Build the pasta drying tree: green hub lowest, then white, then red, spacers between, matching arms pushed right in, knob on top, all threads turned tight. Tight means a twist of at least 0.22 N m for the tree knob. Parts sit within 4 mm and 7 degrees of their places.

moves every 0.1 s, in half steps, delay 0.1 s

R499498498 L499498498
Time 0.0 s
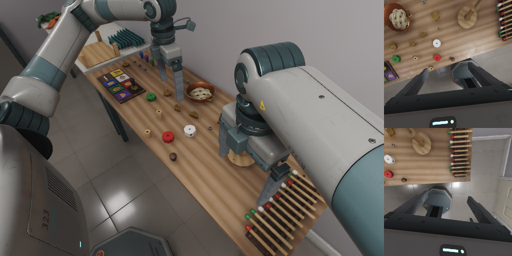C547 R524603308500600500548500412128e536537224 L477607398500600500548500412128e403554437

R499494498 L499492498
R499480498e501484504 L499478498e504482499
R497462497e501466502 L497460497e504464499
R497442497e501450502 L497442497e504448499
R497434497e501444502 L497434497e504444499
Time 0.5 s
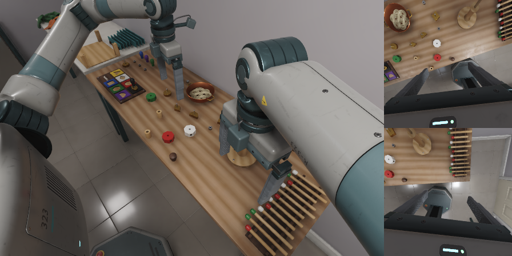C547 R524598308500600500548500412128e536532224 L477602398500600500548500412128e403550437

R499434496e501444502 L499434496e506444498
R499440498e501448504 L499440498e506446500
R499448498e503450503 L499448498e504448501
R499460498e506456504 L499460498e503454501
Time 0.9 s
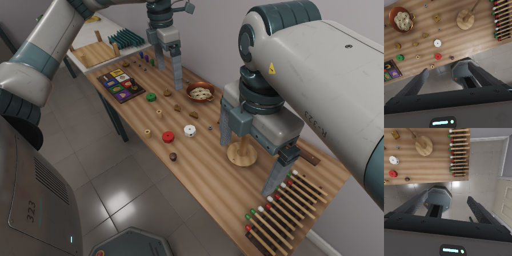C547 R524589308500600500548500412128e536523224 L477593398500600500548500412128e403541437

hold
hold
hold
hold
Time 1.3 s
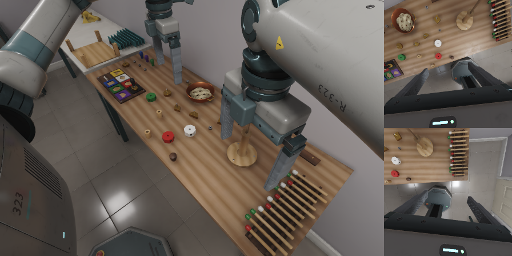C547 R524586308500600500548500412128e537520224 L477590398500600500548500412128e403537438

hold
B501499506
B502495518
B504491533
B506488546
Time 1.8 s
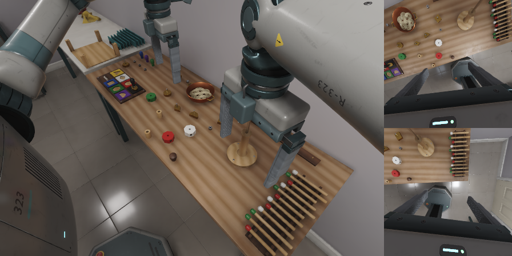C547 R524585312500600500551500414128e541520230 L474590400500600500551500414128e397537436

B508486557
B509483565
B510482571
B510482574
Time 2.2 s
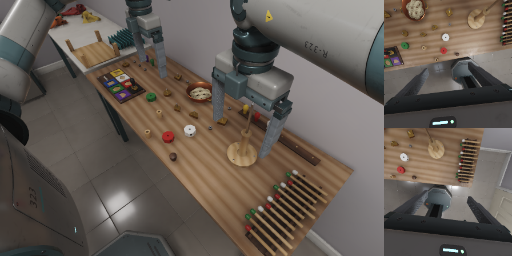C547 R522585332500600500567500426128e553520253 L455590409500600500567500426128e374537429

B510482573
B509483568
B508485560
B507487550
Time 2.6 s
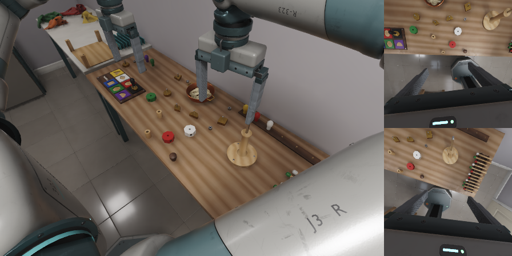C547 R515585352500600500581500441128e562520281 L434590413500600500581500441128e350537417

B505490538
B503494524
hold
hold
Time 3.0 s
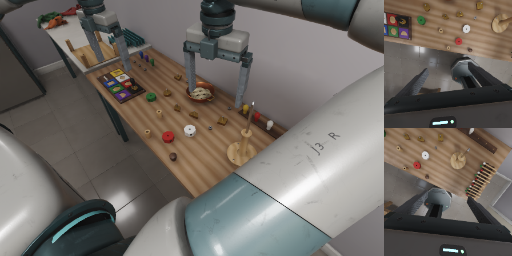C547 R511585359500600500585500448128e564519292 L426590414500600500585500448128e342537411

hold
hold
hold
R501498496 L500500500
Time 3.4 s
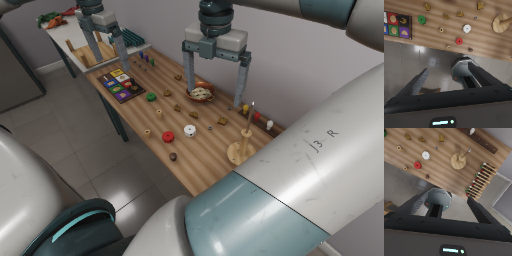C547 R511585359500600500585500448128e564520292 L426590414500600500585500448128e342537411

R500492483 L499512509500496500500
R499486467 L499526522498490501500
R500476441 L499550545496474501500
R499466420 L499572568494454502500
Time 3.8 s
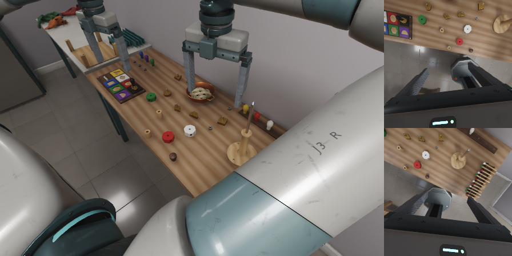C547 R511584356500600500585500448128e565519289 L426592416500600499587500450128e342539412

R500460404e517484428 L500592587492432503500
R500460404e516484426 L499604598491414503497
R501468419 L499608604488404502500
R499476439 L500608606487398500488
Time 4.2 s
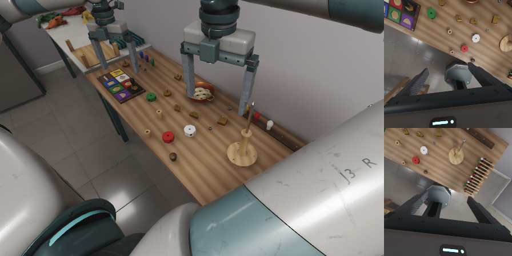C547 R511578341500600501585500448128e567516277 L426609432500600492600500492125e344547415

R500486464 L501606608487396498500e525548516
L503604609488396496486
R499496492 L504600611489396493500
L504598611491396493487
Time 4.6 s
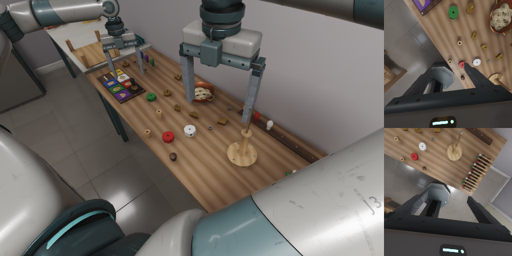C547 R511576337500600500585500448128e568516274 L426624447506599486591500542101e347555417

L505596613490396491500
L506598611491396488493e527556511
L506600611495396487500
L508602610497394486500
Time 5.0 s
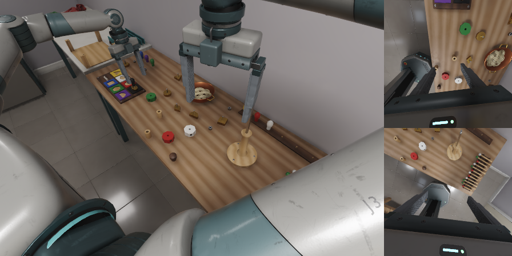C547 R511576336500600500585500448128e568516274 L427642468520597488547501588081e351564419

L507606608499394485500
L506610606501396485500
L504618605503396484500e536570504
L502624601505400485500e543570502
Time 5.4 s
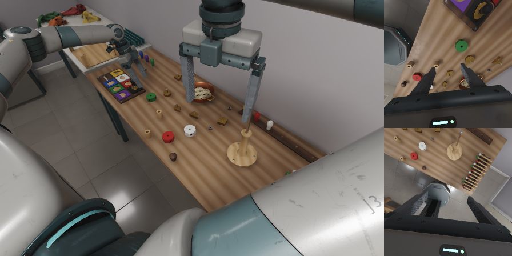C547 R511576336500600500585500448128e568516274 L428658483530595499498501600081e355575420

L503624586506414487500
L500616566507432491500
L502594540506458494500
L500568519505478496500
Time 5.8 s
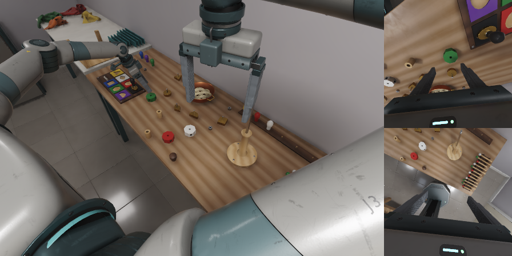C547 R511576337500600500585500448128e568516274 L428680497532593516452501588081e362586420

L503538508
hold
hold
hold
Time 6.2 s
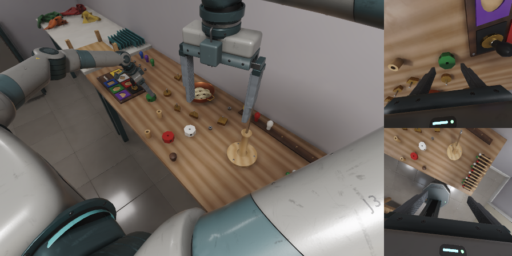C547 R511576336500600500585500448128e568516274 L428685499532593519449501586081e364589419

L499498496
hold
hold
hold
R500498494 L500494494
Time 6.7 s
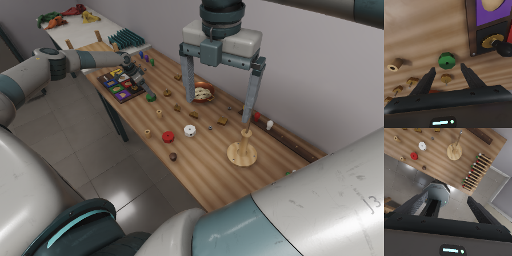C547 R511576336500600500585500448128e568516274 L428685499532593519449500586081e363589419

hold
L498494494
R499498496
L499496496
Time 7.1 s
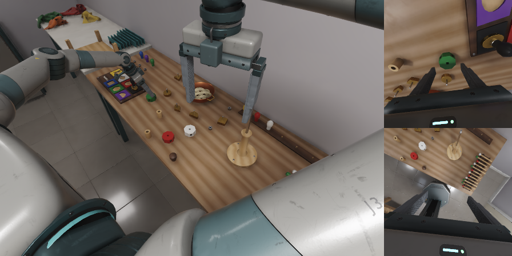C547 R511576336500600500585500448128e568516273 L428685498532593519449500586081e363589419

hold
hold
L501510497
L501524497
L501540497
